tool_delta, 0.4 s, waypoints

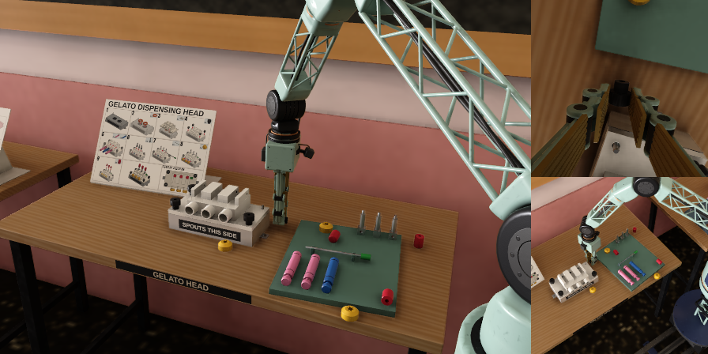R 60 717 1373, -1 100 0, -20 0 -98, 28. Base. Camera 765, 1 40 92, 100 -2 0

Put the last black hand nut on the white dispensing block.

R491499450472479488494 B500500500
